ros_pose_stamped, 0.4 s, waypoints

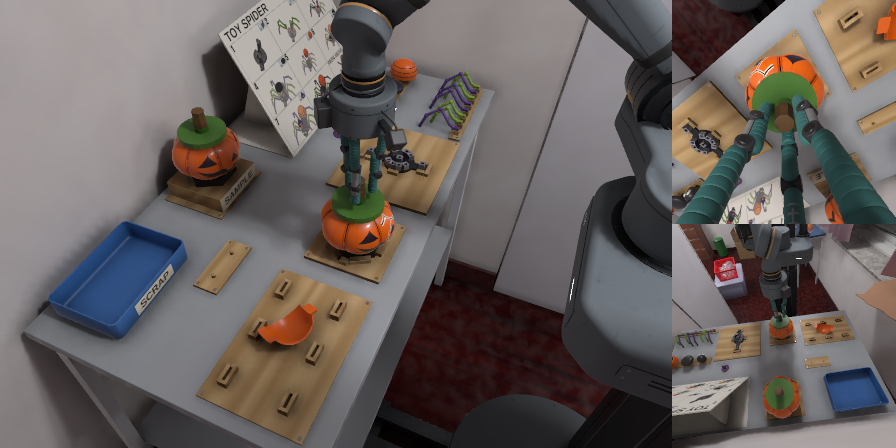R 503 -50 146, 0 -1 -100, -14 99 -1, 32. Base. Camera 257 576 757, 29 -63 -72, -91 -42 0
pose: {position: {x: 0.5030, y: -0.0502, z: 0.1459}, orientation: {x: -0.069, y: 0.998, z: -0.003, w: 0.000}}
gripper: {position: 0.0317}
base: {forward: 0.0000, left: 0.0000, turn_left: 0.000}

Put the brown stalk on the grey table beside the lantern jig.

pose: {position: {x: 0.5037, y: -0.0503, z: 0.1455}, orientation: {x: -0.206, y: 0.979, z: -0.003, w: 0.000}}
gripper: {position: 0.0005}
base: {forward: -0.0002, left: 0.0000, turn_left: 0.000}
